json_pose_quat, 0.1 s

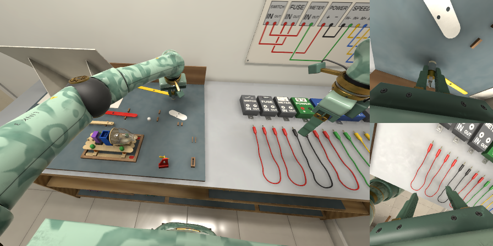R 423 -333 191, 0 -1 -100, 68 -73 0, 69. L 680 112 57, 33 9 -94, -27 96 0, 18. Base. Camera 143 6 513, 62 6 -78, 9 -100 0
{"right": {"position": [0.423, -0.333, 0.191], "rotation": [0.002, 0.931, 0.365, -0.002], "gripper": 0.069}, "left": {"position": [0.680, 0.112, 0.057], "rotation": [0.172, -0.132, 0.976, 0.023], "gripper": 0.018}, "base": [0.000, 0.000, 0.000]}

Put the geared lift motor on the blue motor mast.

{"left": {"position": [0.664, 0.124, 0.077], "rotation": [0.173, -0.034, 0.984, 0.006], "gripper": 0.000}}
